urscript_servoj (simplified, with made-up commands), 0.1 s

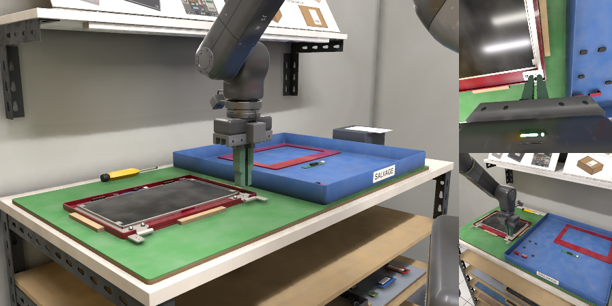R joints 19 47 90 0 43 5, 505 -224 848, 0 0 -100, -41 -91 0, 6. Torso joints 462. Base. Camera 179 532 1064, 42 -89 -20, -91 -42 0
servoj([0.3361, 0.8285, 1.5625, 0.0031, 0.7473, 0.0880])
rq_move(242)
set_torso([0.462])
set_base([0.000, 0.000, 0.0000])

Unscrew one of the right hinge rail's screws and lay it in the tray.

servoj([0.3432, 0.8222, 1.5650, 0.0035, 0.7515, 0.1199])
rq_move(255)
